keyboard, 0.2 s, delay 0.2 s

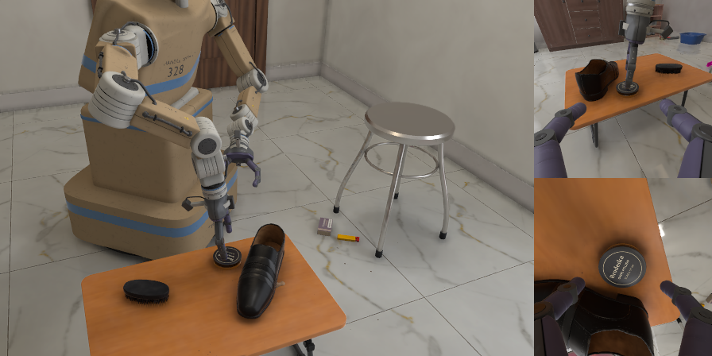R -75 776 968, 18 98 -1, 4 0 100, 93, tips 0 -55 146, 0 54 147. L -60 722 1171, 0 26 -97, -100 0 0, 90, tips 0 54 146, 0 -53 146. Camera 1089, 2 51 86, 100 -4 0

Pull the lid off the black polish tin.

R> a1 f4 w1 L> x1
